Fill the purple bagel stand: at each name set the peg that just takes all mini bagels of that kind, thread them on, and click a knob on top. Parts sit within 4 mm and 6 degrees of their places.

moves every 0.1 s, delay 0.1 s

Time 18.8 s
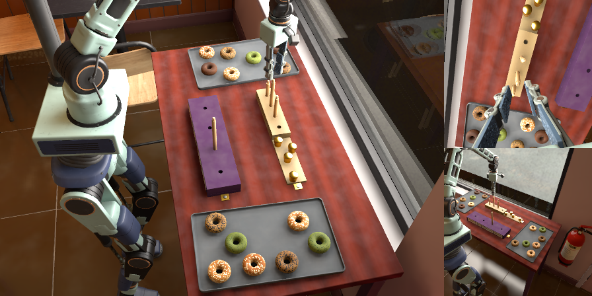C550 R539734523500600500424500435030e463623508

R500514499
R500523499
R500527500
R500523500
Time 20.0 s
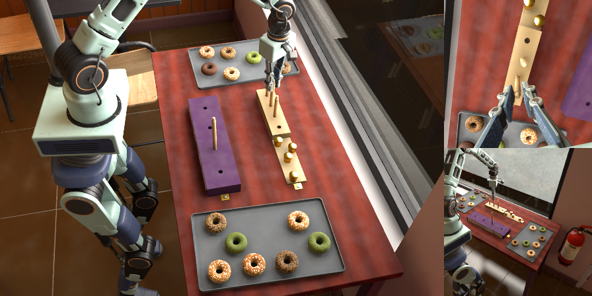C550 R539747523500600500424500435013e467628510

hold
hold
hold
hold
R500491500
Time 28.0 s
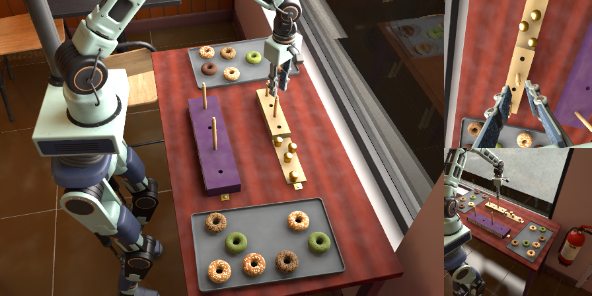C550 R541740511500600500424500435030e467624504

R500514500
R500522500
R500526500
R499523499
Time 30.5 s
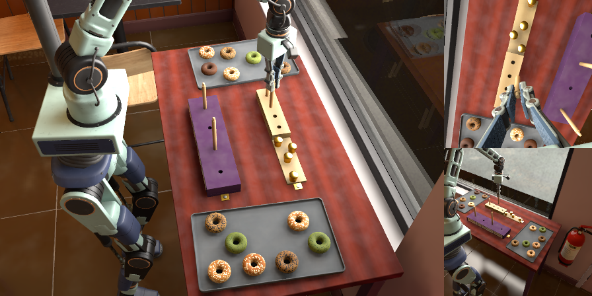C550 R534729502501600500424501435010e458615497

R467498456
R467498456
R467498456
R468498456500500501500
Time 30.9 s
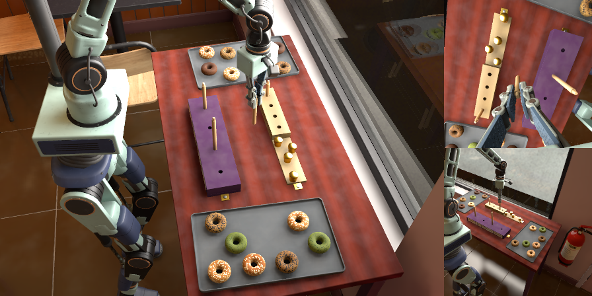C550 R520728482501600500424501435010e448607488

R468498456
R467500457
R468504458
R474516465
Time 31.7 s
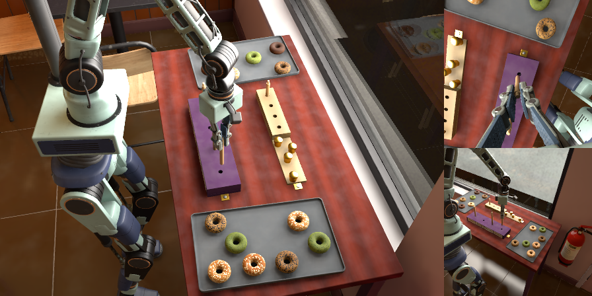C550 R497737452500600500424500435010e442603476

hold
hold
hold
R499505501e504502504
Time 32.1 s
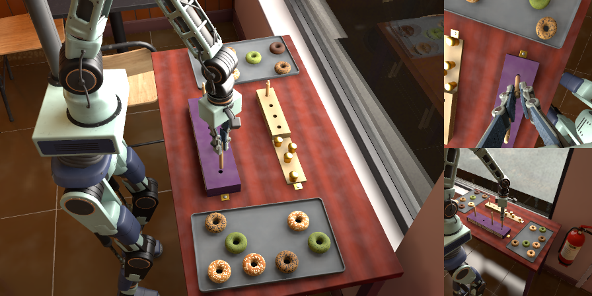C550 R497740452500600500424500435010e444604476

R498510502
R498511502
R499509501
R499508501
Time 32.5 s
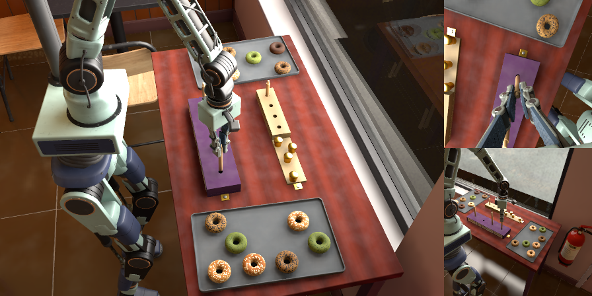C550 R496743452500600500424500435010e446605478

R500507500
R500504500
hold
hold
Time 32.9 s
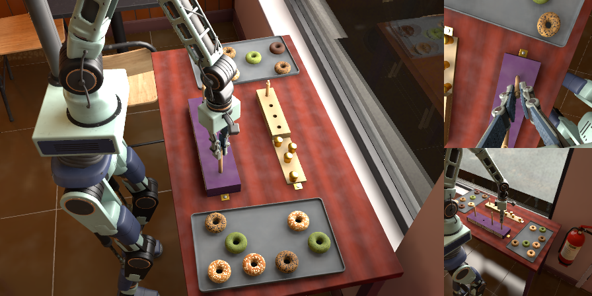C550 R496746453500600500424500435010e448606477

R500506500
R500512500
R500515500
R499516500
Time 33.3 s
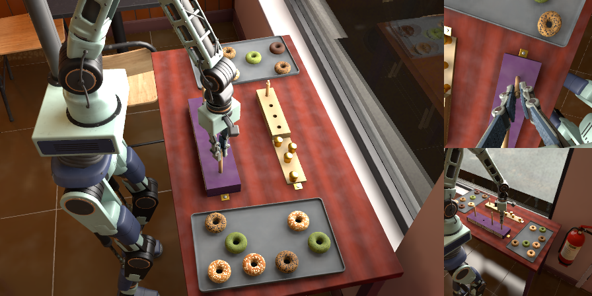C550 R496748453500600500424500435010e450607477

R499516501
R499513501
R499509500
hold
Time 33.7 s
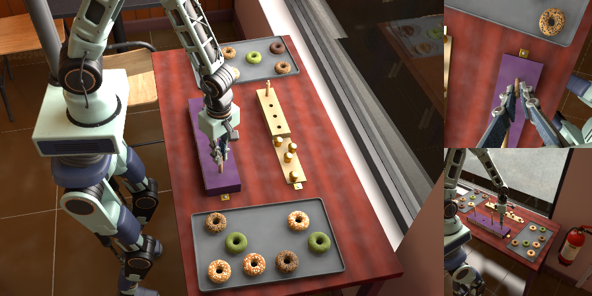C550 R496752453501600500424500435011e454609477

hold
R500502501
R500499501
R500498501
hold
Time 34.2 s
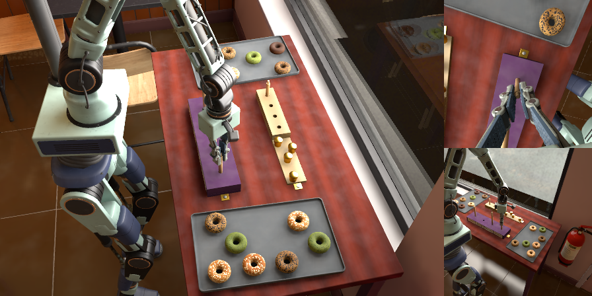C550 R496752453500600500424500435010e454609477

hold
R500499500501500500519
R500500500
hold
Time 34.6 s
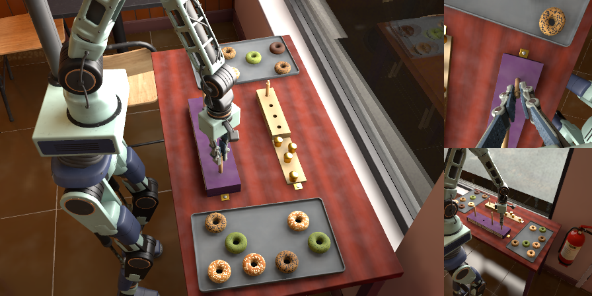C550 R496752453500600500424500435014e454609477

hold
hold
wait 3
R500492500
R500482500
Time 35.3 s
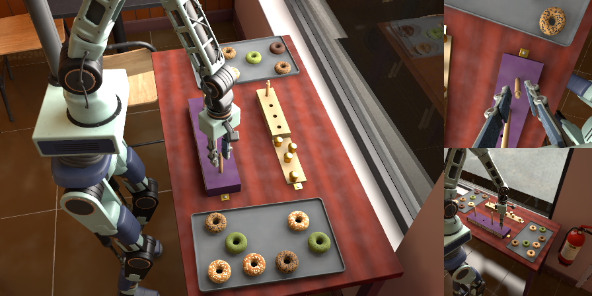C550 R496752453500600501424501435030e454609476

R501470502
R503464506
R511475521
R518492538
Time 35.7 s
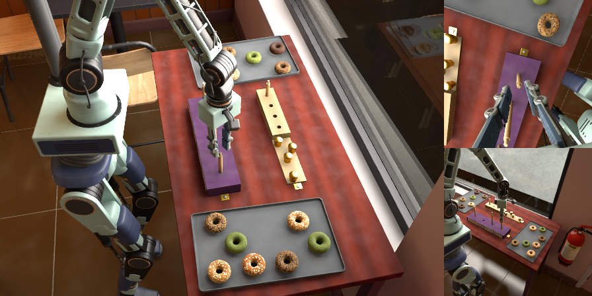C550 R497740454501600501424501435030e444604478

R523501547
R523502548
R523502548500500500500
R523502548
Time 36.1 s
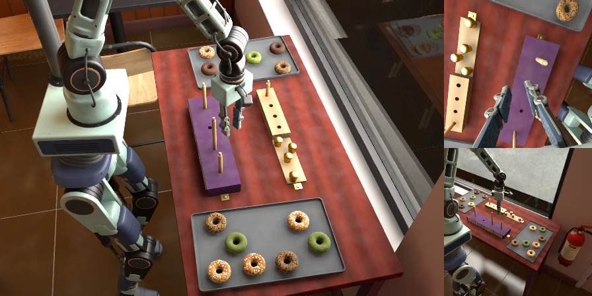C550 R505738472500600500424500435030e446606485

R523502548
R523502546
R523502547
R523502547
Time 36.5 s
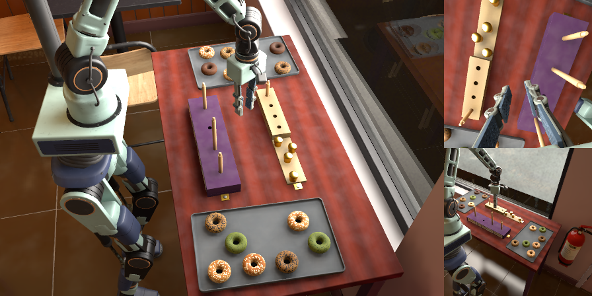C550 R516739493500600500424500435030e451610494

R523502547
R522502546
R523502547
R523503547e511521526
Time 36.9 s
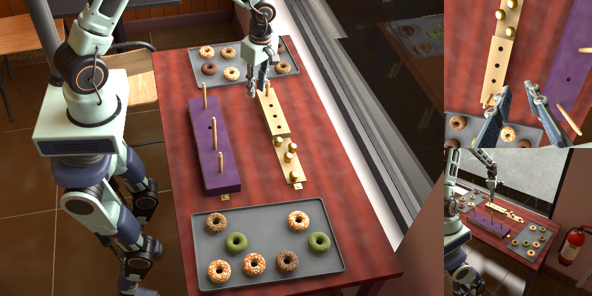C550 R526740513499600500424499435030e457617504

R522506544e512523525
R519509538e512522520
R513512526e510517512
R506512513
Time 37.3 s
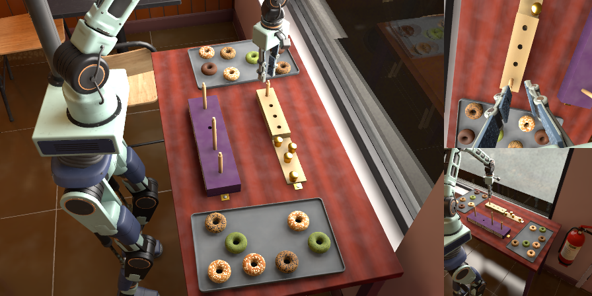C550 R535742532499600500424499435030e463627514

R503507504
R501502500
hold
hold
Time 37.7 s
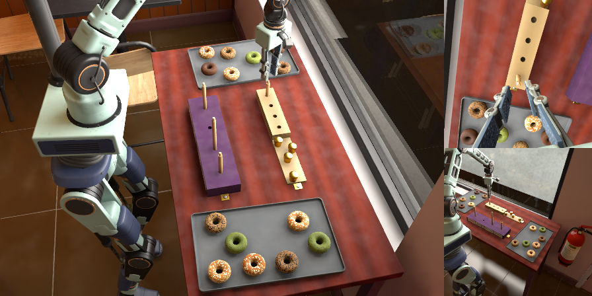C550 R537746535500600500424500435030e465630516

R500506500
R500514500
R500523500
R499527500
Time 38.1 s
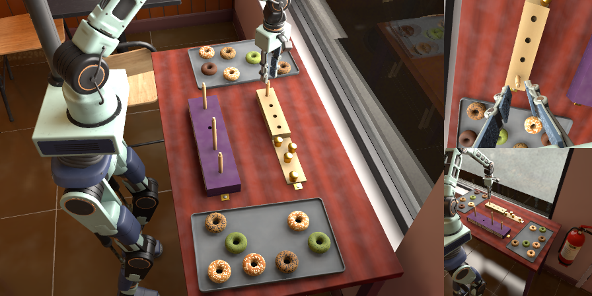C550 R537748535500600500424500435030e465631516

R500523501
R500516500
R500507500
hold
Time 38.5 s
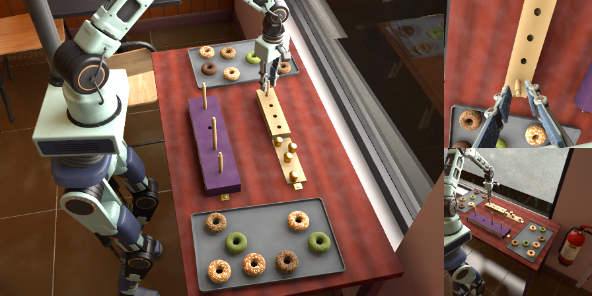C550 R537758536500600500424500435030e469636518

R500500500
R500500500500501500470
hold
hold
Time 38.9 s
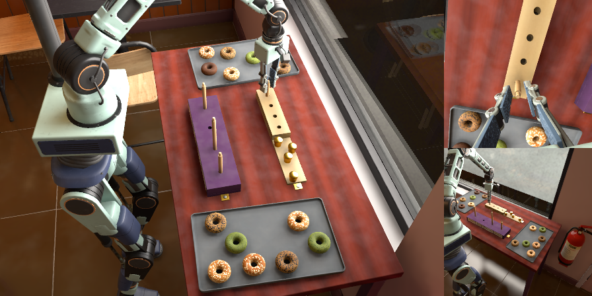C550 R537759535500600500423500436023e469636518

hold
hold
hold
hold
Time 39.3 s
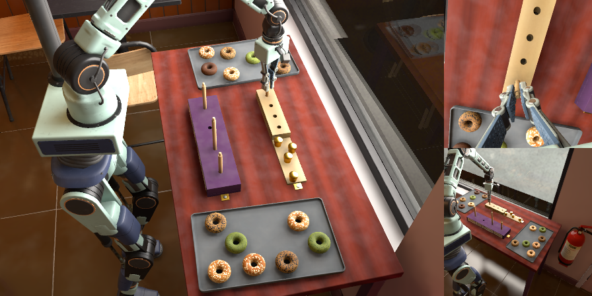C550 R537759535500600500423500436011e469636518

hold
R500491500
R500480500
R498466498
R494460495
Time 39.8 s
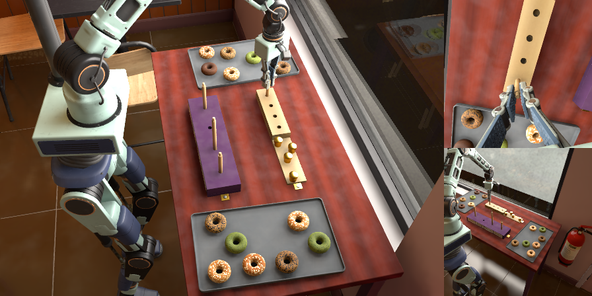C550 R537755535500600501423500436010e467634517

R479470483
R465486471
R458495464
R457497464
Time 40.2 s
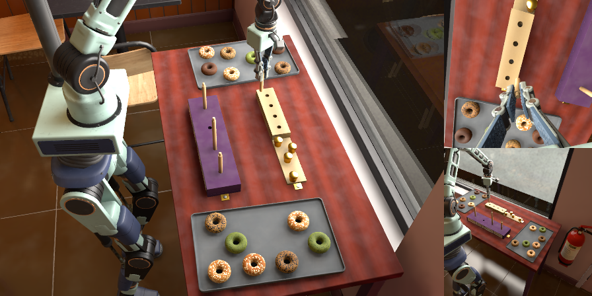C550 R528742528501600501423501436010e458622511

R457498465
R458498465
R457498464
R457498464
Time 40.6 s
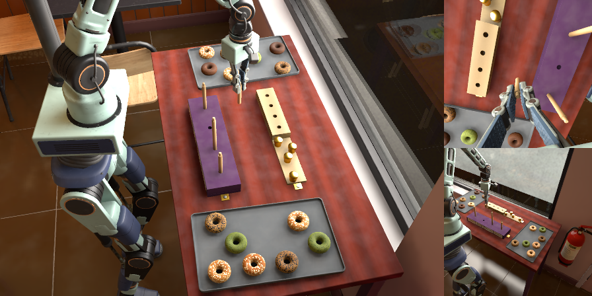C550 R509741513501600501423501436010e447610502

R460500466
R464503470
R477509481
R490513491
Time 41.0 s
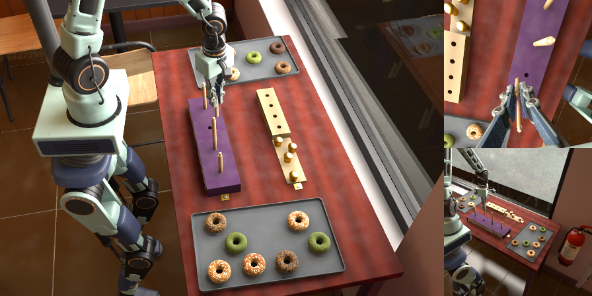C550 R491742498501600501423501436010e436603491

R498510497
R500503499499500500500
R499500500
hold
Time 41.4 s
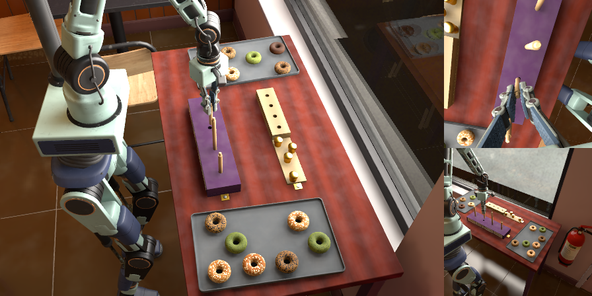C550 R489745496500600500423500436010e438604492

R500501501
R498505503
R497510504
R497512504
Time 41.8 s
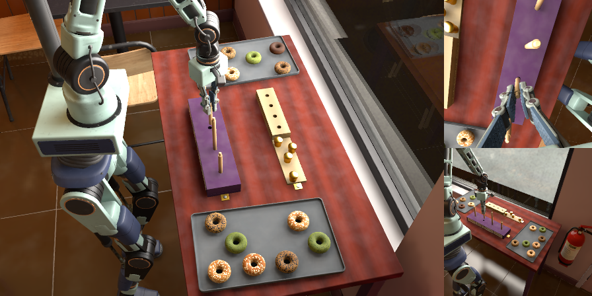C550 R488746496500600500423500436010e438604493

R498510502
R499508501
R500507500
hold
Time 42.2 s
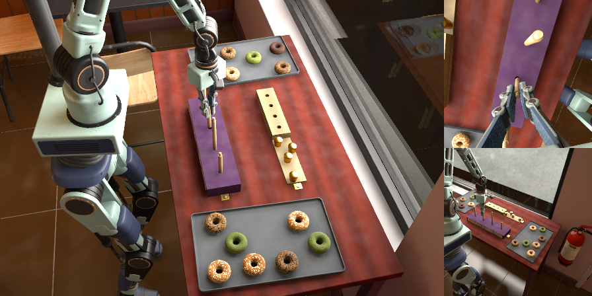C550 R487751498500600500423500436010e442606495

hold
hold
R500506501
R500512500
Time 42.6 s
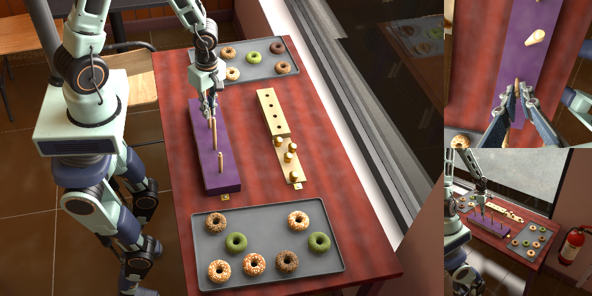C550 R487752497500600500423500436010e442606495

R500515500
R499516500
R499514500
R499512501
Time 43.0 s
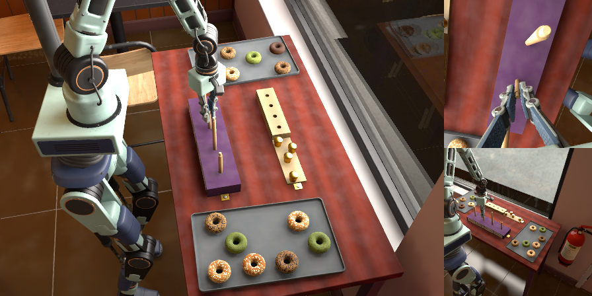C550 R488756497500600500423500436010e447609496

hold
R500506501
hold
hold
R500501501
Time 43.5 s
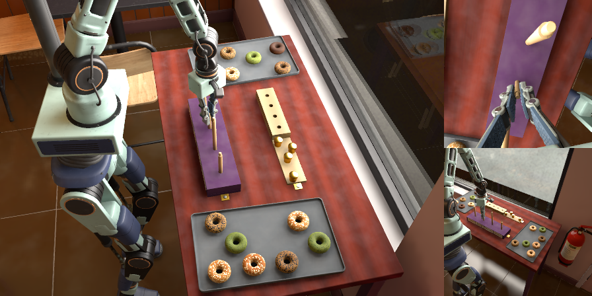C550 R488758497500600500423500436010e449610497

R500498501
R500497501
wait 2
R500498501500500500519
R500500501
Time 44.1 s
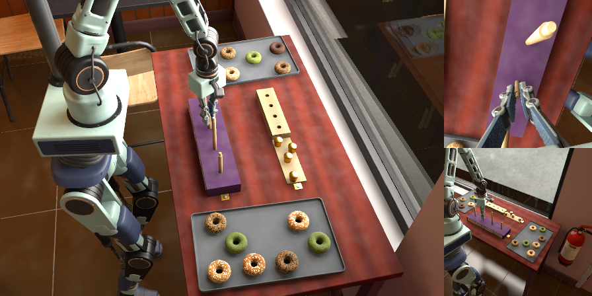C550 R488758497500600500423500436010e448610497

hold
hold
hold
hold
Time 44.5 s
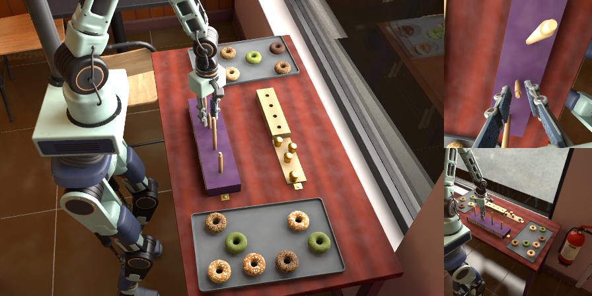C550 R488758498500600500423500436030e448610497

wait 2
R500491500
R500480500500500500540
R501467504
R503458511
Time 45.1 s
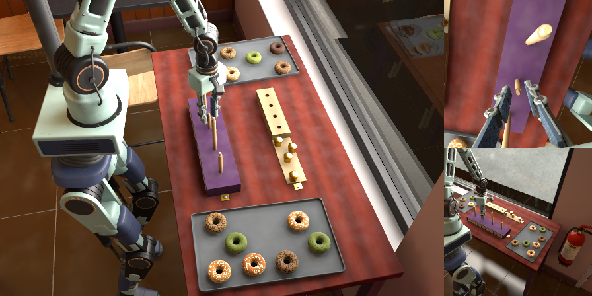C550 R488754498500600500423500436031e444608496

R507459524500500500500
R510465536
R513470545
R513476549500501500500
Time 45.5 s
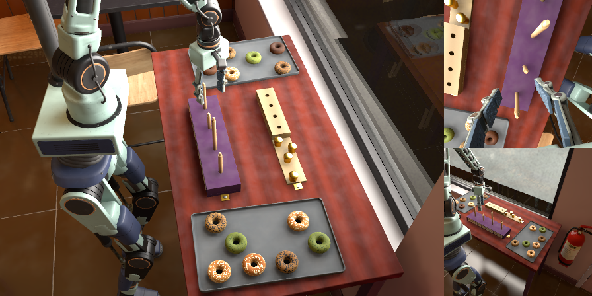C550 R490737507501600500423501436070e432602493

R513488551
R514502552
R513517550e517518537
R512527547501501500500
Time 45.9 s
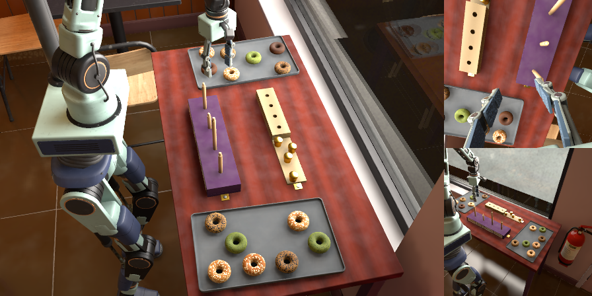C550 R496731529500600500423500437070e434605501

R512531546
R513532545
R513532545
R512532544501501499500
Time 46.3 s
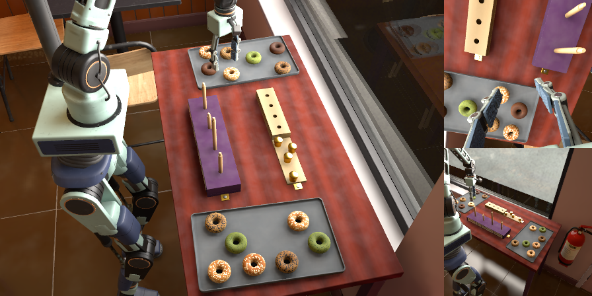C550 R501743549500600500422500437070e443616518

R511533539
R509534533
R506529521501500500500
R503521509
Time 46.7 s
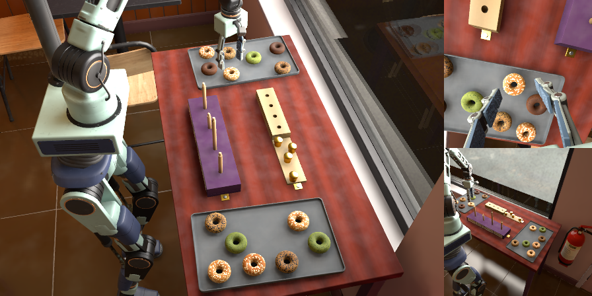C550 R506757566500600499422500438070e450630531

R502511502
R501504500
hold
hold
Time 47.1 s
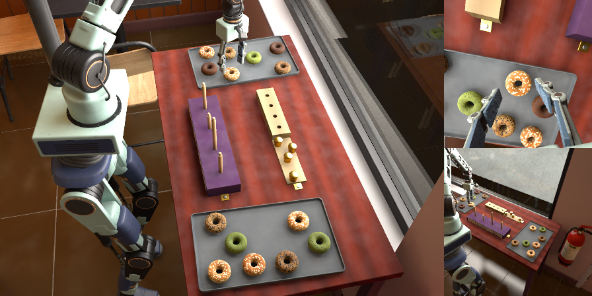C550 R507763569500600500422500438070e452635533

R499505500
R499511500
R499517500
R500520500
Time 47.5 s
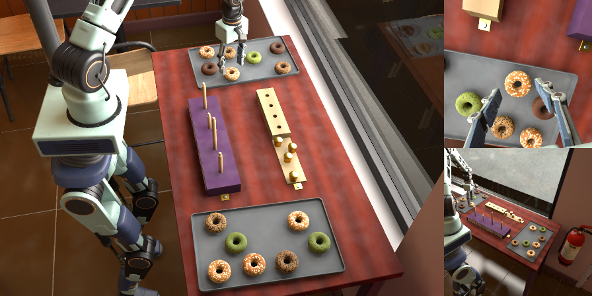C550 R507765569500600500422500438070e453636534

R500517500
R500512500
R500506500
hold
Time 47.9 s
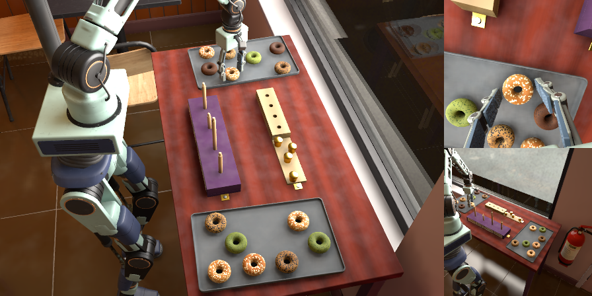C550 R507772569500600500422500438070e455640536

hold
R500500500500500500481
hold
hold
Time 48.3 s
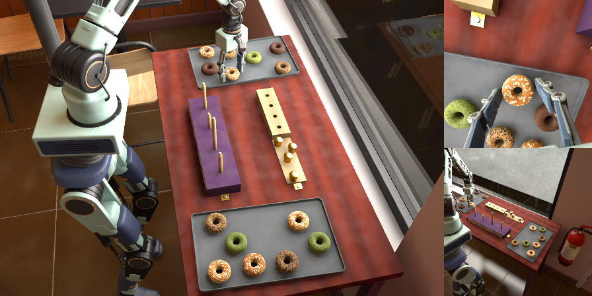C550 R507773569500600500422500438068e455640536

hold
hold
hold
hold
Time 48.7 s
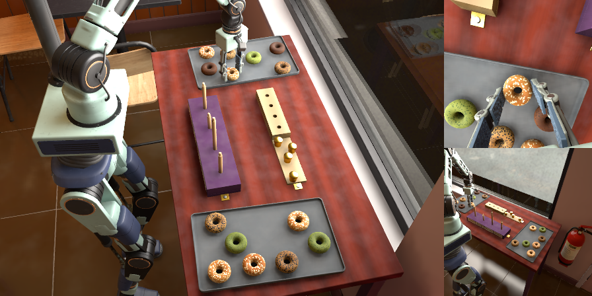C550 R507773569500600500422500438053e455640536

hold
hold
hold
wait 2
R500492500
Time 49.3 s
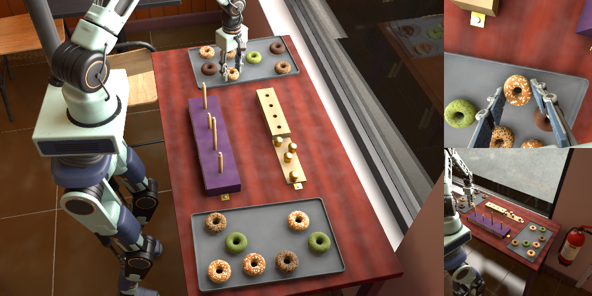C550 R507773569500600500422500438051e455640536

R499481499
R499469492
R498463483
R495466469
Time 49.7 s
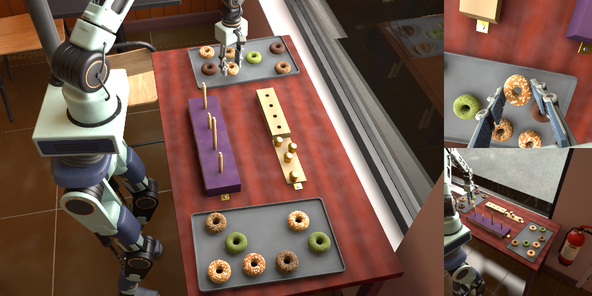C550 R506763566500600500422501438051e453635533

R493474457
R493479451
R493479450
R492479450
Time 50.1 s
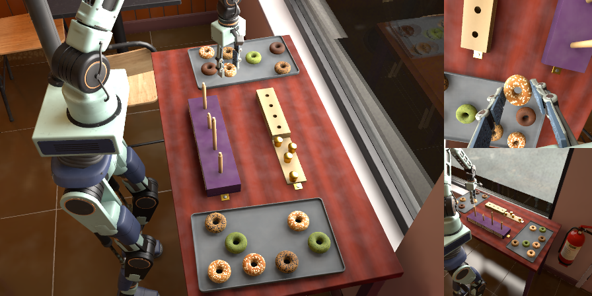C550 R503752548501600501422501438051e448621521

R492479451
R493479452
R493480451
R493480450
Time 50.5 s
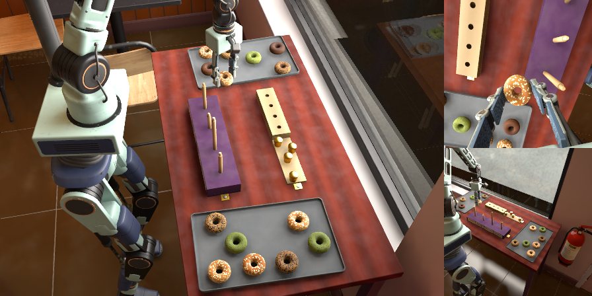C550 R500742526501600501422501438051e443611507

R493479451
R493479451
R492480452
R492480450
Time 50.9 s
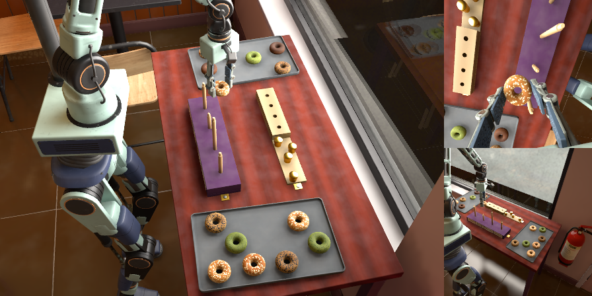C550 R496733505500600501422501438051e435603493

R493481450
R493486452
R494492457
R496498467
